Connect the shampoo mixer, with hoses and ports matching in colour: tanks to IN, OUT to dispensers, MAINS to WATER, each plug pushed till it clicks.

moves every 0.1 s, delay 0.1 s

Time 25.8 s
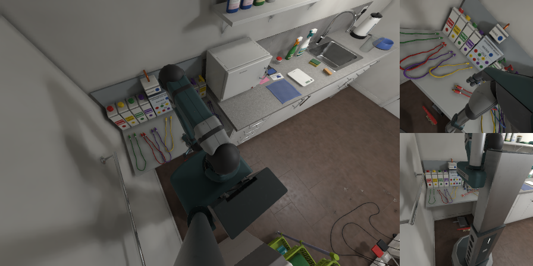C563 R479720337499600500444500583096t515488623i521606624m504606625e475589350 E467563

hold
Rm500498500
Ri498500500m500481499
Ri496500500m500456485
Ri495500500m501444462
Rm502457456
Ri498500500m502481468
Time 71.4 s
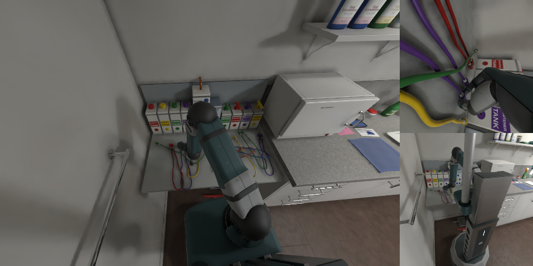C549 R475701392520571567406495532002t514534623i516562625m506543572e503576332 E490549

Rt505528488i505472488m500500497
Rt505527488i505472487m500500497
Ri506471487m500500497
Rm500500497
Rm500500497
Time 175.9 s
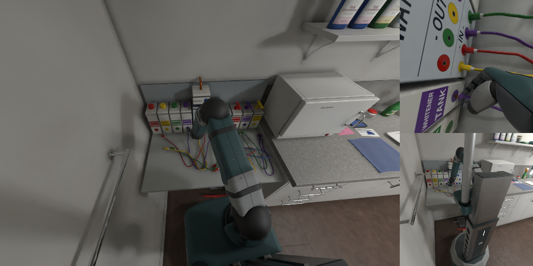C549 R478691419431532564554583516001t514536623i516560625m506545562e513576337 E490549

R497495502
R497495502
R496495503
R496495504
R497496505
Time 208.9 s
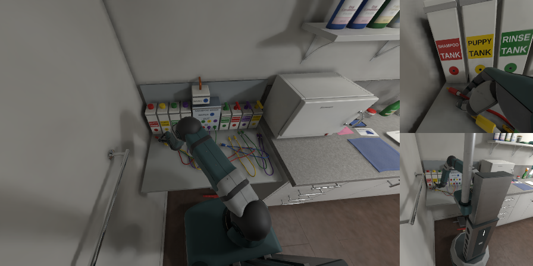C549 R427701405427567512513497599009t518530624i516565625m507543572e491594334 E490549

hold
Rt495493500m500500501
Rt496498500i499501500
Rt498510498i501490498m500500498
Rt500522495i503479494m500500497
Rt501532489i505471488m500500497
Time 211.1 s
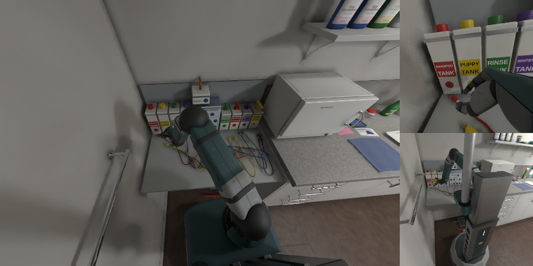C549 R434686403427567514516497599012t515527624i515567625m506543574e496579330 E490549

R503494503499501501500
R505493505499502501500
R507494507499503501500
R508496508498503502500
R508499509498504502500
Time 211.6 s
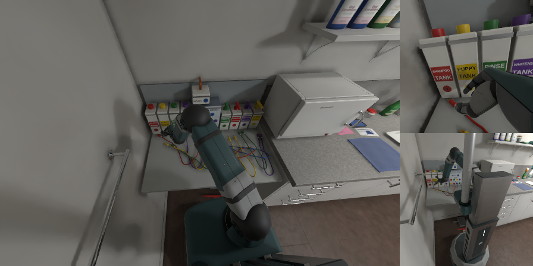C549 R436683406426566515519498598015t515526624i515568625m506544574e498577330 E490549

R508501509498504502500
R507504508499503502500
R506506506499502501500
R504507504
R503506502
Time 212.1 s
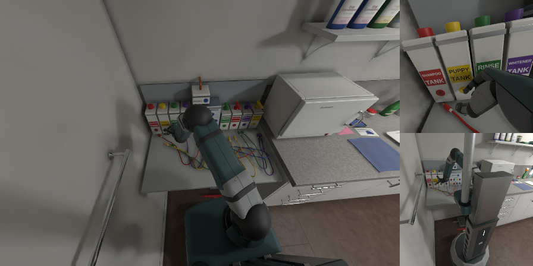C549 R439684409425564517524502597015t515526624i515568625m506544574e499578331 E490549

hold
hold
R500500500
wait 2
R499500500
R498501499
R495504498
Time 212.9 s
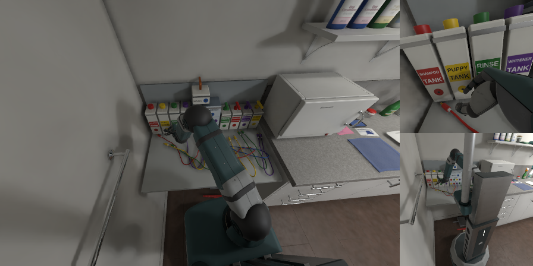C549 R440686410425564517524502597015t515526624i515568625m506544574e499580332 E490549

R491508498500499500500
R487511497500498500500
R485514497500498500500
R484517497500498500500
R485519497500498500500
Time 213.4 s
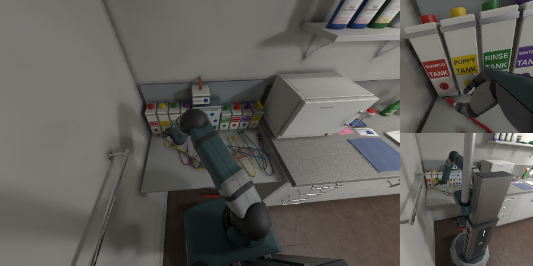C549 R434691408425564515521502598015t515526624i515568625m506544574e496584333 E490549

R487521499500498500500
R490521500
R494516501
R497510501501499500500
R497505500502498499500
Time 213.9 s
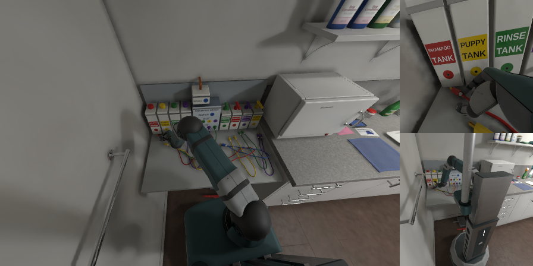C549 R428701408424564513518502598015t515526624i515568625m506544574e492594334 E490549

R497504498503497497500
R496504498503497496500
R497505498502497497500
Rt498503501i500496501
Ri500496500
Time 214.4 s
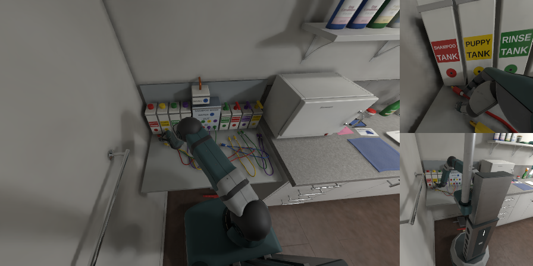C549 R427701408426566513514496599013t518527624i516568625m506544574e491595334 E490549

Rt497503500i499495500
R499505500t497505500i500493500
Ri500494500
Ri500493500
Rt497505499i500492499
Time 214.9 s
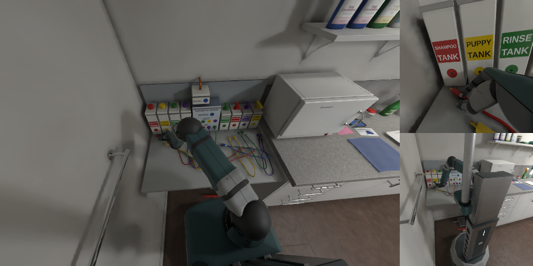C549 R427701408426566513514496599007t518532625i516563626m506544574e491595334 E490549

R500505499t497505499i500491499
Rt498505500i501491499
Rt498504500i501492499
Rt498504500i501493499
Rt498505500i500498499
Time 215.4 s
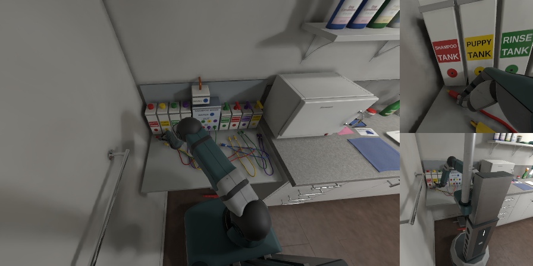C549 R427701408426566513514496599000t518536625i516556626m506544574e491595334 E490549

Rt498506500
Rt498508497i501489496m500500499
Rm500500497
Rt498507497i502487497
Rm500500497
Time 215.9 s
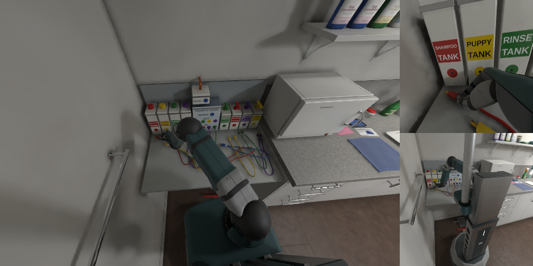C549 R427701408426566513514496599000t518537625i516554626m506544573e491595334 E490549

hold
hold
Rm500500499
hold
hold
R500503499
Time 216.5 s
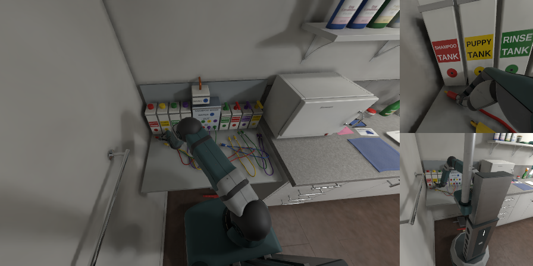C549 R427701408426566513514497599000t518537625i517553626m506544570e491595334 E490549

R500501499
R500493495499500500500
R500485491497502503500
R500478485491506509500
R500478480485511516500
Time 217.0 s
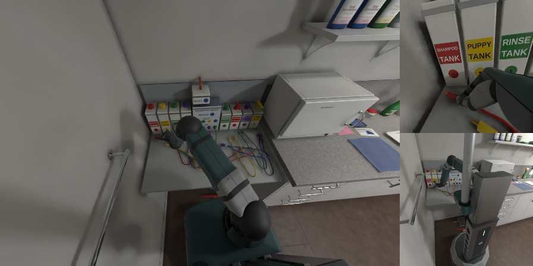C549 R427698406425565512515499599000t518537625i517553626m506544570e492592333 E490549

R499482480482514519500m500500499
R498487483481515520500m500500498
R497491486480516520500
R497493488480517520500
R497494491480517519500m500500499
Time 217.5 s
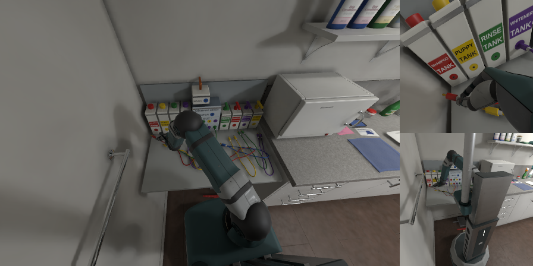C549 R426689397411543515533536587000t518537625i517553626m506544568e491582328 E490549

R496496493481517519500
R495497496481517518500
R495498498480518518500
R494499501480518518500
R494502504481519517500
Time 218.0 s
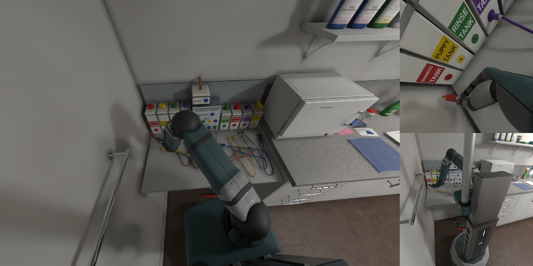C549 R423686394408519535536577552000t518536625i517553626m506544567e489579325 E490549

R493506510481519517500
R493510514483518515500
R494514515489513510500
R496516513494507505500
R499511508
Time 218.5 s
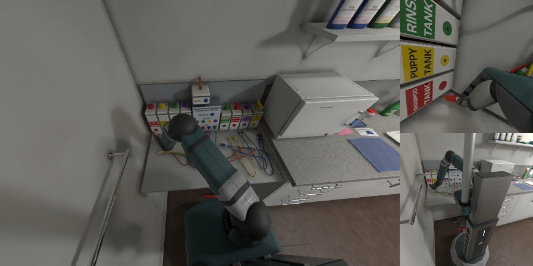C549 R420689400417510555525594521000t518536625i517553626m506544567e487584326 E490549

hold
hold
hold
hold
hold
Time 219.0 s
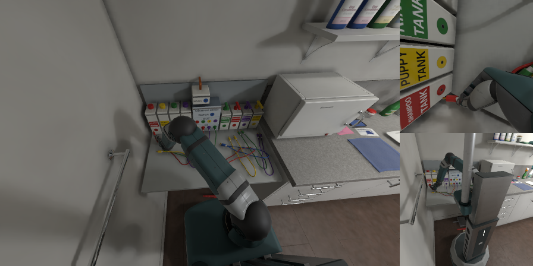C549 R420692402418510557525595518000t518536625i517553626m506544567e486587327 E490549

R500500500
hold
R501500501
hold
hold
R500500500
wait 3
R501499500499501501500
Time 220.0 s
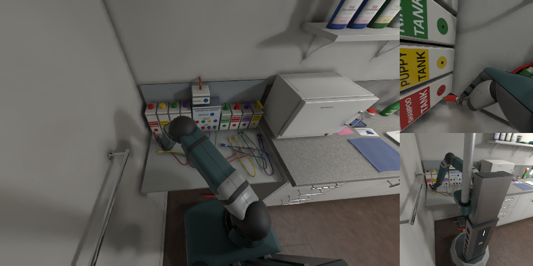C549 R420692402418510557525595518000t518536625i517553626m506544567e487587327 E490549

R501499500497503501500
R501499500495504501500
R502499500493505501500
R502498500492505501500
R502498500492505501500
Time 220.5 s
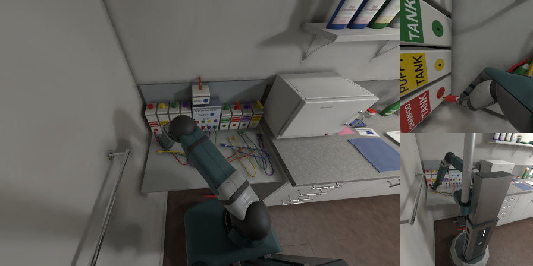C549 R421692402422513561524597509000t518536625i517553626m506544567e487586327 E490549

R502498501493505501500
R501499502494504501500
R501499502496503500500
R501499502
hold
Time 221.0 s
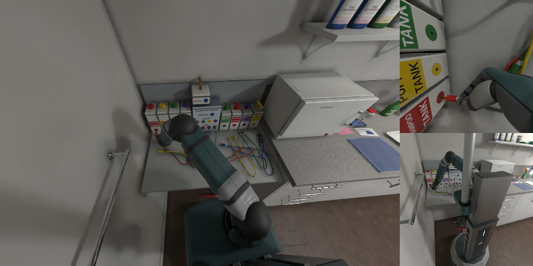C549 R422691403426519565523597498000t518536625i517553626m506544567e487585326 E490549

R500500501
hold
hold
hold
hold
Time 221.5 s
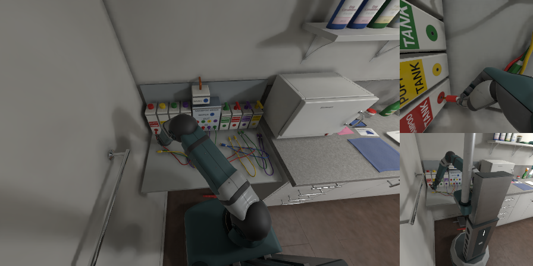C549 R422691403426519565523597498000t518536625i517553626m506544567e487585326 E490549

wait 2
R501499500
R501499500499501500500
R501498500
R501498501499500499500
hold
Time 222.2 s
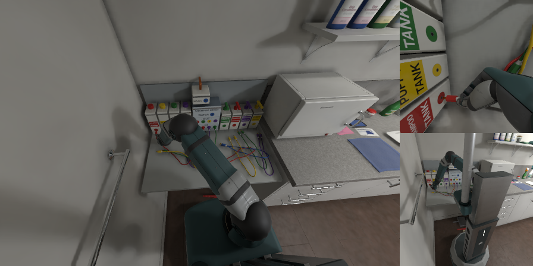C549 R422691403427520565523597497000t518536625i517553626m506544567e487584326 E490549

R501499501
R501499500499500500500
hold
R500499501
R500499501500500500500
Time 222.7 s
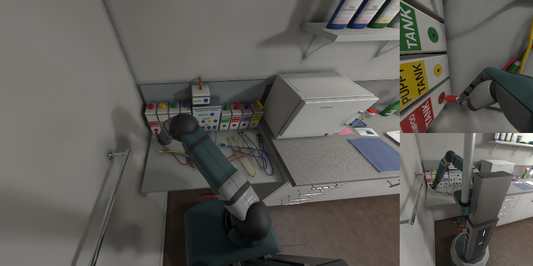C549 R422691404427521565525597496000t518536625i517553626m506544567e488583326 E490549

R499500502
R498502503
R498502504
R499502504
R500500503
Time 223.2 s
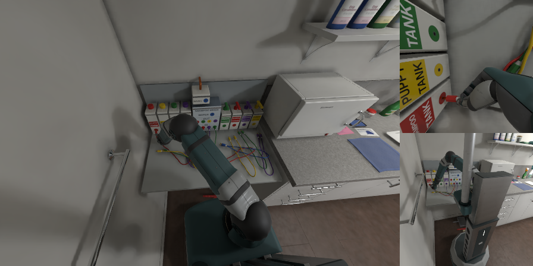C549 R422691405427521565525597496000t518536625i517553626m506544567e488585326 E490549

R500499502
R498499502
R497500502
R496500502
R495500503
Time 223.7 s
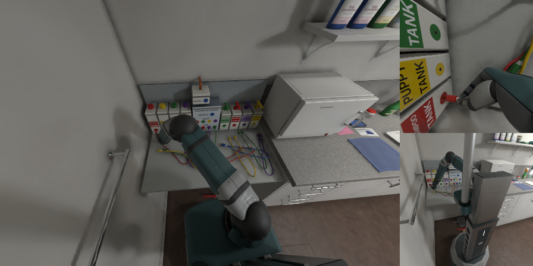C549 R421691406427521565525597496000t518536625i517553626m506544567e487585327 E490549

R495500503m500500501
R496501502
R497501502m500500502
hold
R500500502
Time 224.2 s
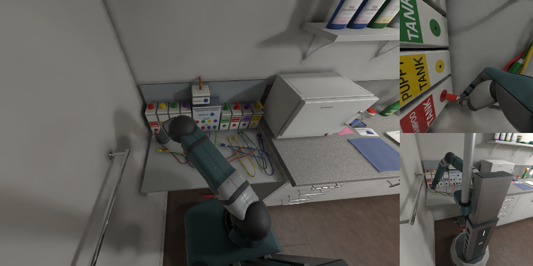C549 R419692406427521565525597496000t517537625i516553626m506544569e487587327 E490549

hold
R499500502
hold
hold
hold
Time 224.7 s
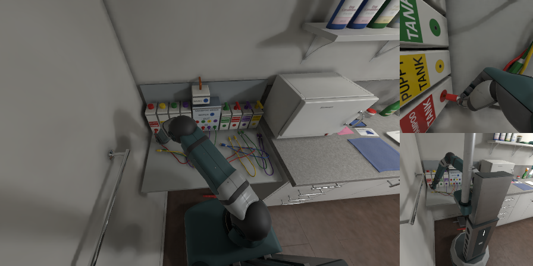C549 R419692406427521565525597496000t517537625i516553626m506544569e487587327 E490549

R500499502500499499500
R500499503500498498500
R500499503500498497500
R499499503501498498500
R499499503501498498500
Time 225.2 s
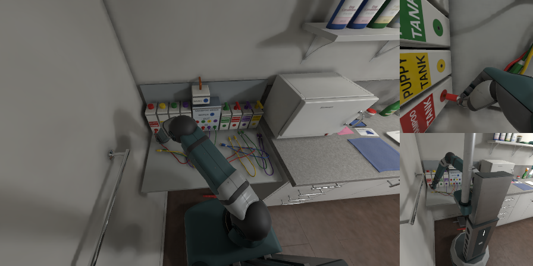C549 R419691406426524563528596497000t517537625i516553626m506544569e487587327 E490549

R500500503501498498500
R500500503500498497500
R500500503500498497500
hold
hold
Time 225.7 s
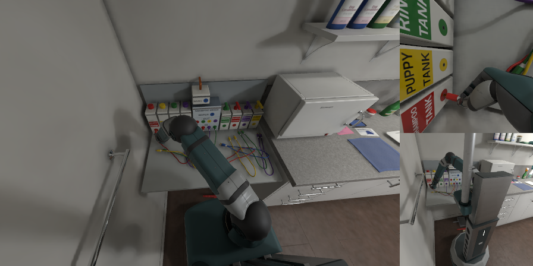C549 R419691406424526560532595499000t516537625i516553626m506544569e487586327 E490549

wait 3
R500499502
R500498502
R500498503
R499499504
R499499505
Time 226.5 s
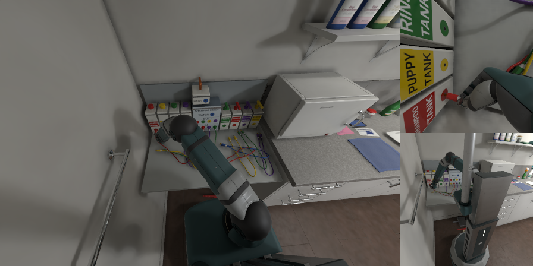C549 R419691407424526560532595499000t516537625i516553626m506544569e487586327 E490549

hold
R499500502
R499500501
hold
R500500501
hold
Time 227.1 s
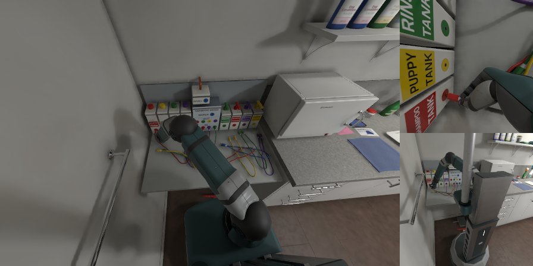C549 R419691407424526560532595499000t514538625i517553626m506544569e487586327 E490549

hold
hold
R500500499m500500501
R500500497
R500500495
R501500494500499500500
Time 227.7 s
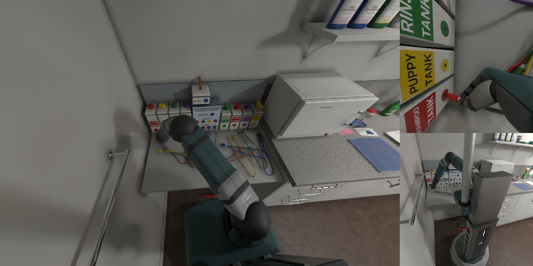C549 R419691406424526560532595499000t514538625i517553626m506544570e487586327 E490549

R501500493m500500499
R501500494
R500500496
Rm500500499
hold
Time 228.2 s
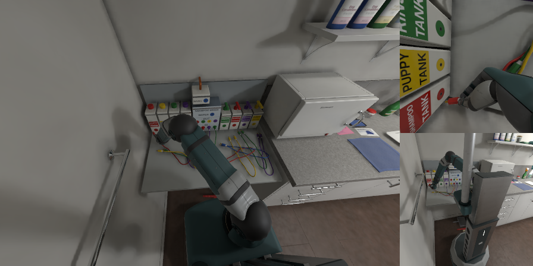C549 R420691403424526559532595499000t514538625i517552626m506544569e487584326 E490549

hold
hold
R501499500
hold
R503500500500501501500
R504500500500502501500
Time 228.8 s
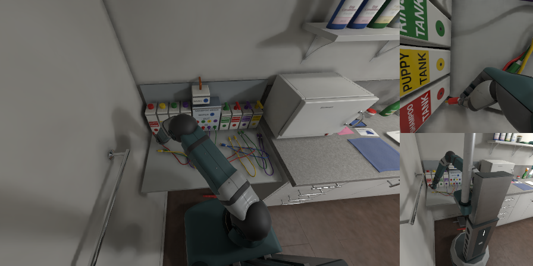C549 R420691403424526559532595499000t514538625i517552626m506544569e487584326 E490549

R505500500500503502500
R506500500499503503500
R507500501499504503500
R506499501499504503500
R505500501499503502500
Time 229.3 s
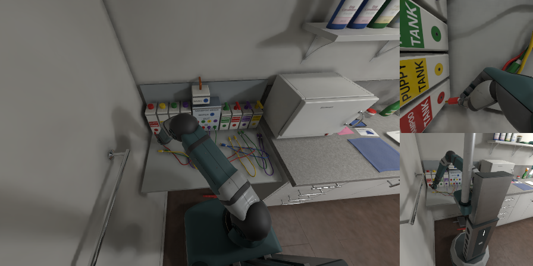C549 R423691404426524563528596497000t514538625i517552626m506544569e488583326 E490549

R504500502500502502500
R503500502500502501500
R502500502
hold
hold
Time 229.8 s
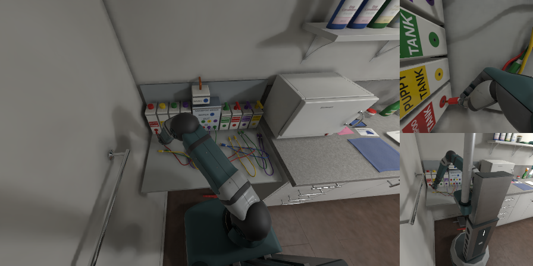C549 R424691405428522566525597495000t514538625i517552626m506544569e489583327 E490549

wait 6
R500500500501500501500m500500499
R501500500
hold
hold
R500499501
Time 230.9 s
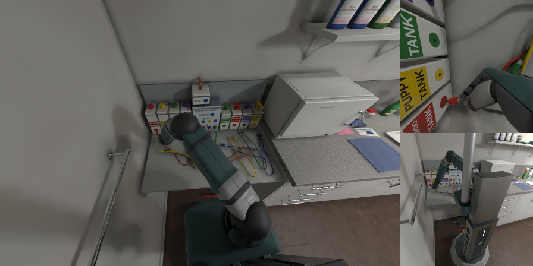C549 R425691405428521566524597496000t514538625i517552626m506544568e489583327 E490549

R500499501501500501500
R501500501
hold
R500500501
R499501502
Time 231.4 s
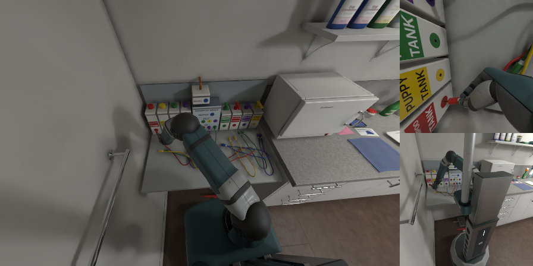C549 R425691405428520566524597497000t514538625i517552626m506544568e489584327 E490549

R498502504
R498502504
R498501504
hold
R500499502
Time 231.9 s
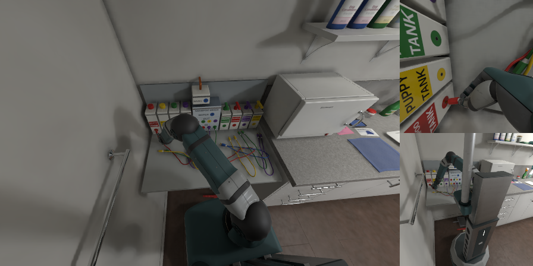C549 R424691407428520566524597497000t514538625i517552626m506544568e488585327 E490549

R499499502
R497499502
R496499502
R496499502
R495500502m500500501
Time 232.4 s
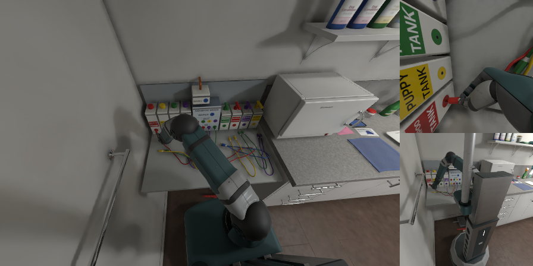C549 R423691407428520566524597497000t513538624i517552626m506544568e488586328 E490549

R495500502
R495499502
R495499502500499500500m500500501
R495500502
R495501501i501494498
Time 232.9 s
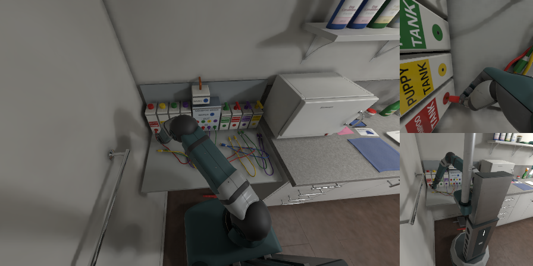C549 R421691407427520566524597497000t514541624i517549625m506544569e487586327 E490549

R495500500
R496499500t502506498
R497499501
hold
hold
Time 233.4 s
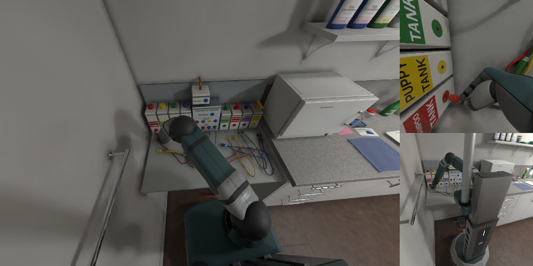C549 R419691407427520565524597497000t513540624i517550625m506544569e487587327 E490549

hold
hold
R500499501500499499500t502504499i500496498
R500498502500498497500t502503499m500500499
R501498502500498496500i501497499
R501498502499498497500
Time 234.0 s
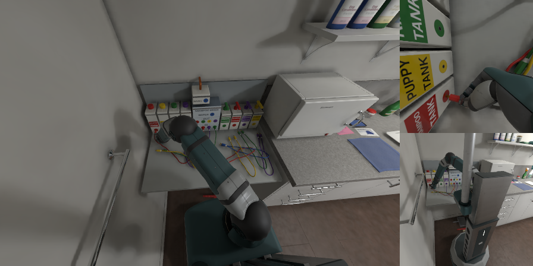C549 R419691407426522564526596497000t513538624i517548625m506544569e487587327 E490549

R500498501499498497500
R500498502499497496500i500499499
R501498502499497496500t502504498
R501498502500498497500
Rt501503499
